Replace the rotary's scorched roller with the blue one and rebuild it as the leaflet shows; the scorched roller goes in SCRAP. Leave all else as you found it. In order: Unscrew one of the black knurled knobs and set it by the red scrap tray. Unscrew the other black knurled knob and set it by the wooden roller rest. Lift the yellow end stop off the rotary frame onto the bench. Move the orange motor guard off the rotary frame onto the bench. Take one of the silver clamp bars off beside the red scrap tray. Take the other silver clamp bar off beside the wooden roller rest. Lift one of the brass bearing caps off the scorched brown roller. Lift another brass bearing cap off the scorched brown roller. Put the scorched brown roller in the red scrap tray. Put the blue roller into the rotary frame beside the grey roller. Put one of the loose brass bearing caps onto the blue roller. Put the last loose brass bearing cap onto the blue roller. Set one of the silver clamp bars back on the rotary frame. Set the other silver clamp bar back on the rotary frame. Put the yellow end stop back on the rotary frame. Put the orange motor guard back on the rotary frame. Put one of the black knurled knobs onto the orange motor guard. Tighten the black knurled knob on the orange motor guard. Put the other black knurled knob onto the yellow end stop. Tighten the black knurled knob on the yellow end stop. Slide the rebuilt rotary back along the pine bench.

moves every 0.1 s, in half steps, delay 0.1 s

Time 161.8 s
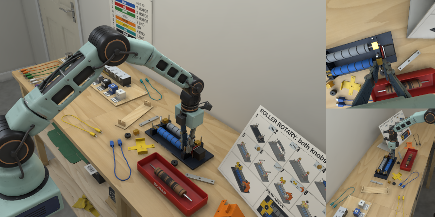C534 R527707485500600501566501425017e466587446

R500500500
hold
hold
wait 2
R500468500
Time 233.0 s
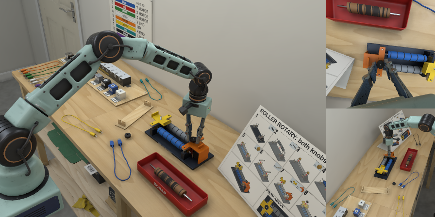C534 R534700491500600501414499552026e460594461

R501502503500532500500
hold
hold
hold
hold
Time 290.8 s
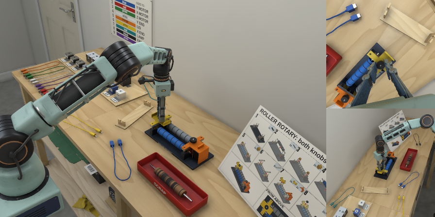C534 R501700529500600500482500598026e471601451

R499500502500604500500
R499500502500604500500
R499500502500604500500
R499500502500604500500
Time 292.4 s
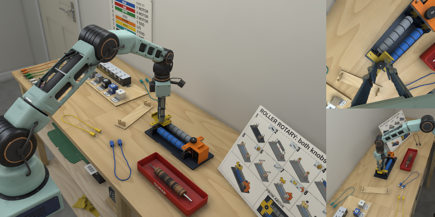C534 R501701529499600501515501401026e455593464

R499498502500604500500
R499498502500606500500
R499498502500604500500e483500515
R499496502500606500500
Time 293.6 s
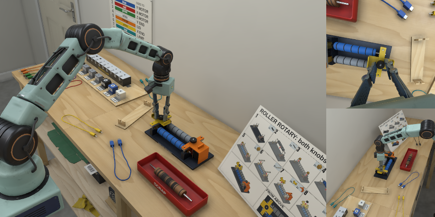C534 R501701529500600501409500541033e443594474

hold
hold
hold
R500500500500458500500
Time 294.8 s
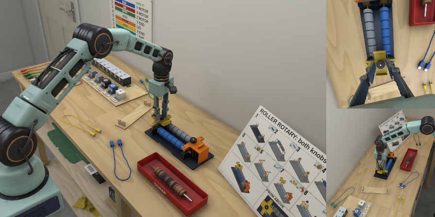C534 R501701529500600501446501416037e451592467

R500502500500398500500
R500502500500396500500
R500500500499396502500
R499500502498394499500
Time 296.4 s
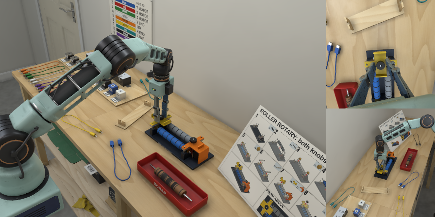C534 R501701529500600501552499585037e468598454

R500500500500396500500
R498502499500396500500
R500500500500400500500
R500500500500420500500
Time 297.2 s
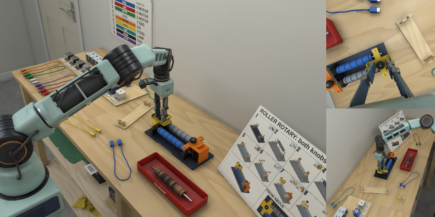C534 R501701529500600501443499582037e474603450

R500500500500502500463
hold
hold
hold
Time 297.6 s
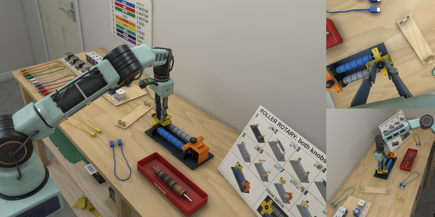C534 R501701529500600500444499583027e474603450

hold
hold
hold
hold
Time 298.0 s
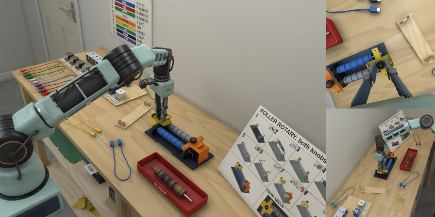C534 R501701529500600500444499583026e474603450

R499500502500544500500
R499500502500588500500
R499500502500602500500
R499500502500604500500
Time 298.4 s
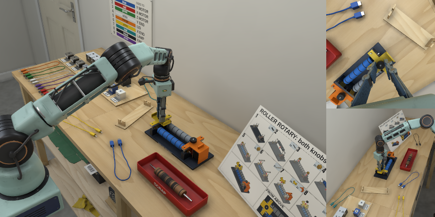C534 R501701529500600500473500596026e472602451

R499500502500604500500
R499500502500604500500
R499500502500606500500
R499500502500606500500e485490511
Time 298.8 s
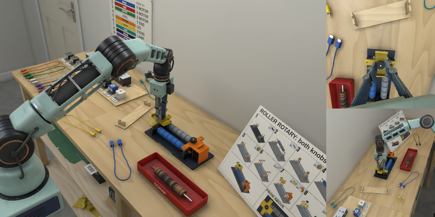C534 R501701529499600501557500582026e468598454

R499500502500604500500
R499498502500604500500
R499498502500606500500
R501498503498606499500
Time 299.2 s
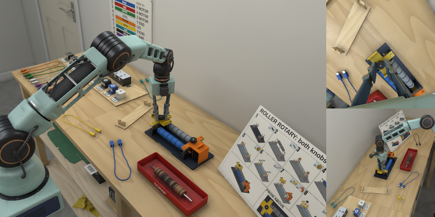C534 R501701529499600501596501527026e465596456

R501498503500606500500
R501498503500604500500
R499498502500604500500
R499498502501604498500
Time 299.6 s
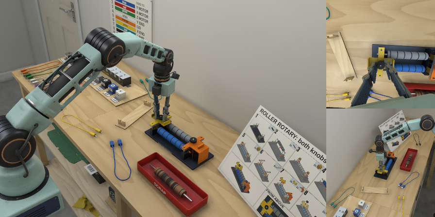C534 R501701529499600500586501449026e460594460

R499498502500604500500e484494513
R501498503500604500500
R499498502500604500500
R499498502500604500500
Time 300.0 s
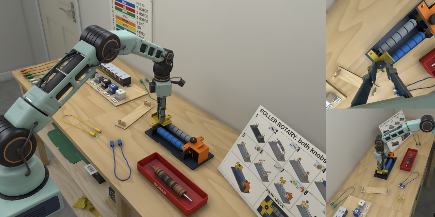C534 R501701529499600501515501401026e456593463

R499498502500606500500
R499498502500604500500
R499498502498604499500
R499498502498604499500
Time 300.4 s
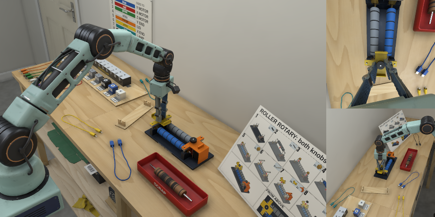C534 R501701529499600501449500414026e452593467

R499496502500604500500
R499496502500606500500
R499496502500606500500
R499496502500600500500
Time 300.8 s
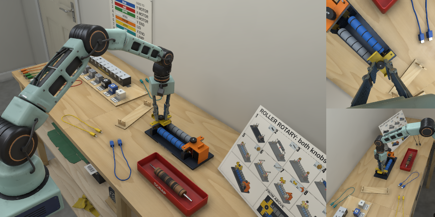C534 R501701529500600501403500476026e447593471

R499496502500580500500e487502508
R499496502500558500511
R499496502500532500500
hold
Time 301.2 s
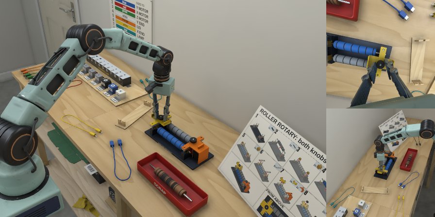C534 R501701529500600501408500539033e444594473

hold
hold
hold
hold
R500500500500456500500
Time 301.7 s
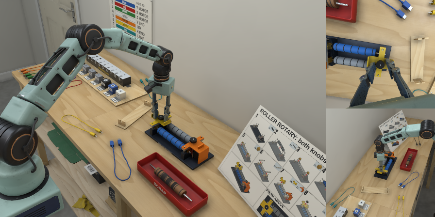C534 R501701529500600501409500541037e443594473

R500500500500412500500
R501500498500396500500
R501500498500396500500
R502500501500396500500
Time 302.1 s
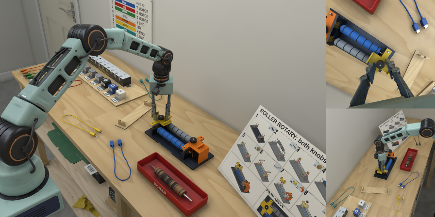C534 R501701529500600501400500490037e446593471

R502500501500396500500
R500500500500396500500
R500500500500396500500
R500500500500396500500
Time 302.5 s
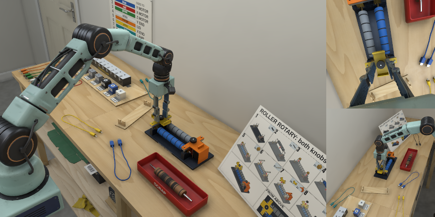C534 R501701529500600501437500422037e450593468

R502502501500396500500
R500502500500394500500
R500500500499396502500e526506479
R500500500499396502500
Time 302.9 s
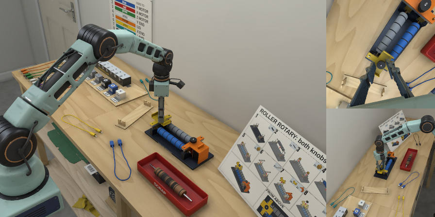C534 R501701529500600501511501401037e455593464

R500500500500396500500
R499500502500394500500
R500500500500396500500
R500502500500396500500
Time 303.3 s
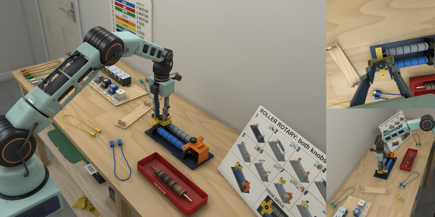C534 R501701529500600501572501431037e460594461

R500500500500396500500
R498500499500396500500
R498500499500396500500
R500500500500396500500
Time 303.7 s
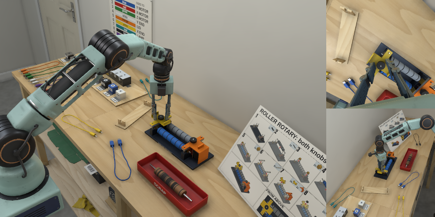C534 R501701529500600501599500513037e464596457

R500500500500396500500e521514483
R500502500500396500500
R498502499500394500500
R500500500500394500500
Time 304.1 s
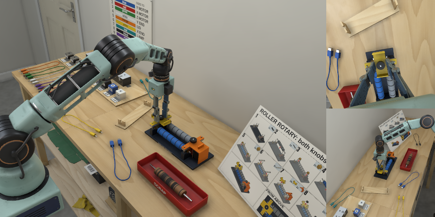C534 R501701529500600501561500579037e468598454

R500500500500396500500
R500500500500396500500
R501500498500400500500
R500502500500418500500
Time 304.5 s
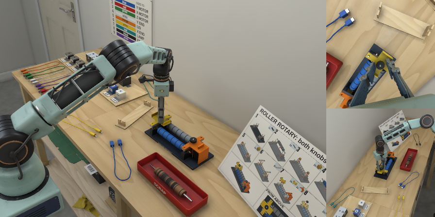C534 R501701529500600501486499599037e471601451

R500502500500442500500
R498500499500470500500
hold
hold
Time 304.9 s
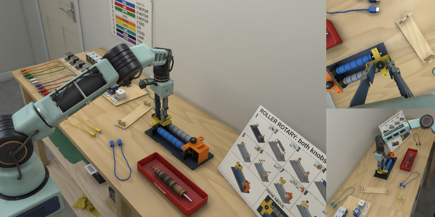C534 R501701529500600501444499583037e473602450

R500500500500500500463
hold
hold
hold
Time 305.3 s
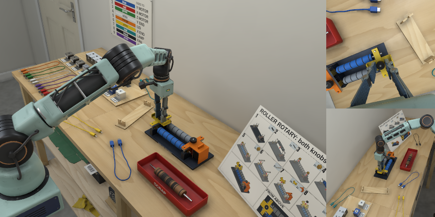C534 R501701529500600501443499582027e473602450

hold
hold
hold
hold
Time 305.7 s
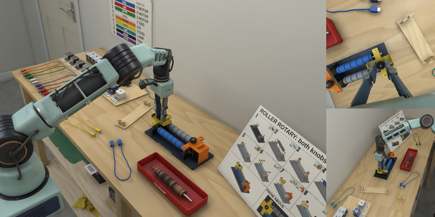C534 R501701529500600501443499582026e473602450

R499500502500544500500e499500502
R499500502500588500500
R501500503500604500500
R501500503500606500500
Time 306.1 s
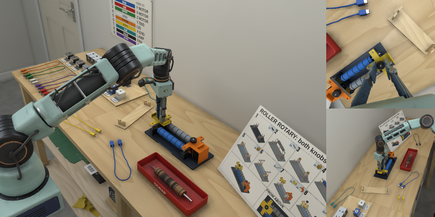C534 R501701529500600501463499593026e473602450

R501498503500606500500
R501498503500604500500
R501498503500604500500
R499498502500604500500
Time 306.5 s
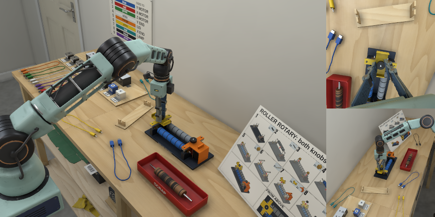C534 R501701529499600500549500587026e469599454

R499498502500604500500
R499498502500604500500
R500498500500604500500
R500498500500606500500e485492511
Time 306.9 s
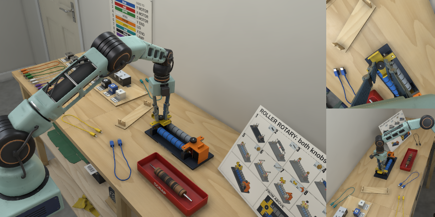C534 R501701529499600501593500536026e465596457

R500498500500604500500
R500498500500606500500
R499498502500606500500
R499498502500604500500
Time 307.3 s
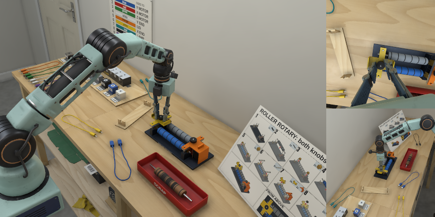C534 R501701529500600501586501450026e461594460

R497498501500606500500
R497498501500606500500
R497498501500608500500
R499498502500606500500
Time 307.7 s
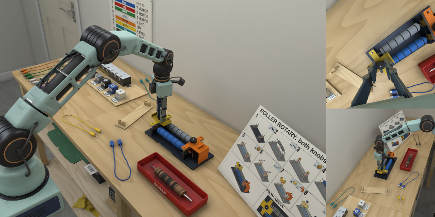C534 R501701529500600501526501403026e456593463

R499498502500608500500
R499498502500608500500
R499498502500610500500e484498513
R502498501500608500500
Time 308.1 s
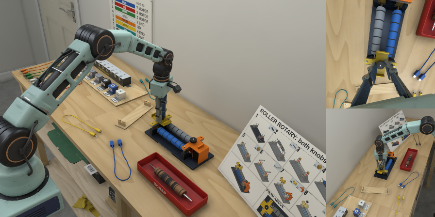C534 R501701529499600501450500413027e451593467

R503498499501608498500
R500498500500608500500
R500496500500606500500
R499498497498604499500
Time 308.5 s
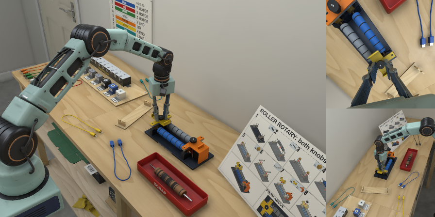C534 R501701529499600501403500475027e448593470

R498498499498586499500
R497498501500560500500
R498498499500536500500
hold
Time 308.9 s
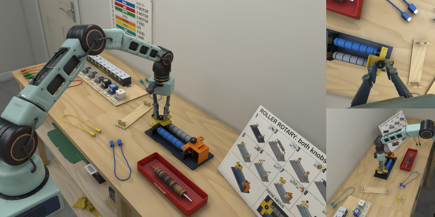C534 R501701529500600501406500535027e444594473

R498498499500504500500
hold
R497498501500502500514
hold
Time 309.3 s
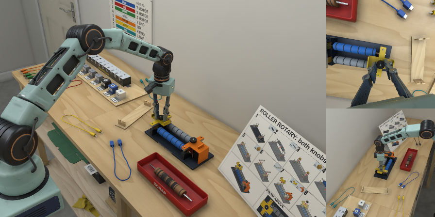C534 R501701529500600501408500540026e444594473

hold
hold
hold
hold
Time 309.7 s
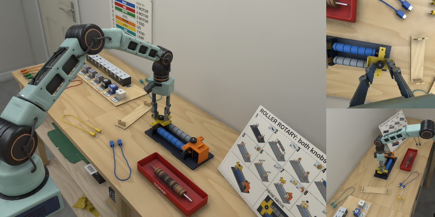C534 R501701529500600501409500541040e443594473

R501476498
R505456496500494500497
R524452480497464493500
R543468459496432485500
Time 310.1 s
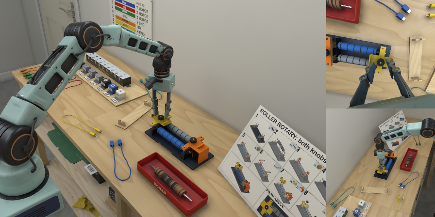C534 R501696529500600501408500540039e443592472

R559488446498416482500
R567506439501412481500
R569518439504410481500
R563526444505414482500
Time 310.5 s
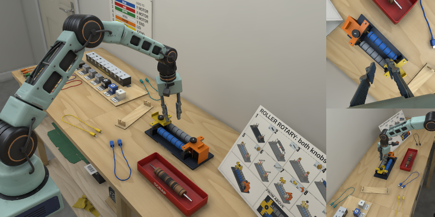C534 R513693518512599503402513483037e445584464

R545534460505432486500
R524538480506454492500
R507532493502476497500
R502520497
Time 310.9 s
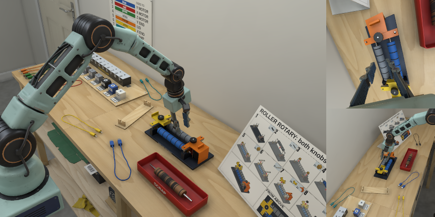C534 R523700509518597516425524438037e455581454

R500508500
hold
hold
hold
hold
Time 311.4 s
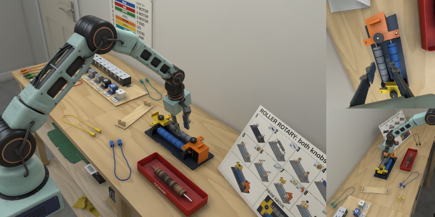C534 R523703509518597516427524436037e456582454

R503516502
R507530505e517520504
R505536506
R507528505
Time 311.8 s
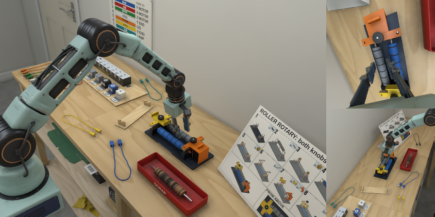C534 R524706509518597516427524436037e458584454

R502522504
R503516502
hold
R500502500
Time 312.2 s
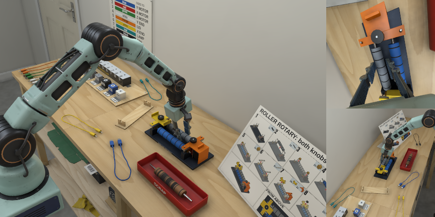C534 R525711510518597516427524436037e460588456

R500500500
hold
R500500500500500500463
hold
hold
